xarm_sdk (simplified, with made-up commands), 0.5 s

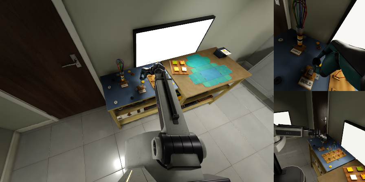R 643 74 168, -9 33 -94, 96 26 0, 9, tips 16 24 122, 15 65 123, 7 32 74, -8 29 66, -17 31 59. Base. Camera 24 166 892, 55 -4 -84, -8 -100 0
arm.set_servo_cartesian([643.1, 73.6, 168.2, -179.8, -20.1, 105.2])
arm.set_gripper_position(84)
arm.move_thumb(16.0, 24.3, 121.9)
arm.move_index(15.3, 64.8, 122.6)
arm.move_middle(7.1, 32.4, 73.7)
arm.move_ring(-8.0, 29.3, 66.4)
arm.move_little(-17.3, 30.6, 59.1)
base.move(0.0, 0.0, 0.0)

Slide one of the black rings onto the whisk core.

arm.set_servo_cartesian([642.9, 73.7, 115.1, -179.8, -20.1, 105.2])
arm.set_gripper_position(0)
arm.move_thumb(16.3, 31.3, 120.5)
arm.move_index(16.3, 59.9, 121.6)
arm.move_middle(7.1, 32.4, 73.2)
arm.move_ring(-8.7, 29.6, 64.4)
arm.move_little(-16.8, 30.8, 59.6)
base.move(0.0, -0.1, 0.0)
